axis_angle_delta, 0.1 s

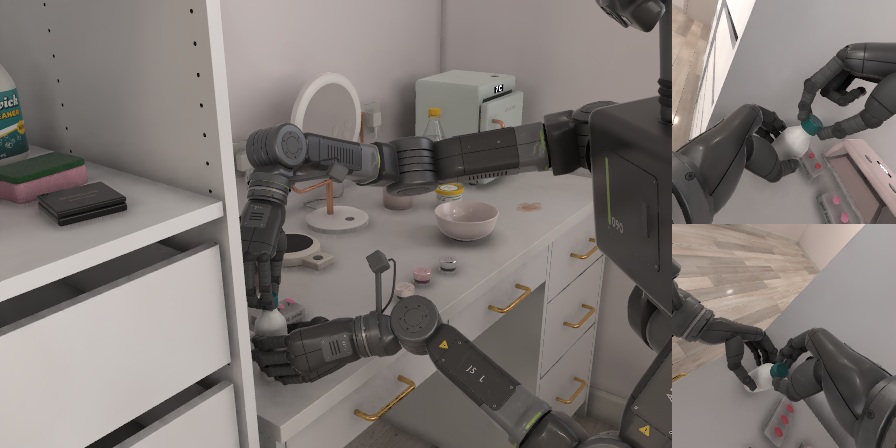R 631 -28 136, 0 0 -100, 38 93 0, 19, tips 15 28 124, 24 62 125, 6 62 125, -10 41 62, -21 39 56. L 627 -25 69, 62 -72 -31, -76 -65 0, 40, tips 15 -18 124, 21 -73 126, 4 -74 126, -12 -71 122, -27 -69 109. Camera 592 885 607, -7 -93 -37, -100 8 -3

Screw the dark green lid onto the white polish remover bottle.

right position: 0.0 0.0 -0.1; rotation: 0.00 0.01 -1.00 13.3; gripper: 0.4; thumb: 0.3 2.6 -0.9; index: -0.2 -1.4 -0.5; middle: -0.1 -1.4 -0.6; ring: 0.0 0.0 -0.3; little: 0.0 0.1 -0.2
left position: 0.0 0.0 0.0; gripper: 2.6; thumb: 0.3 -4.1 -1.5; index: -0.1 2.4 -0.7; middle: 0.0 1.3 -0.3; ring: 0.0 0.6 -0.2; little: 0.0 0.0 0.0
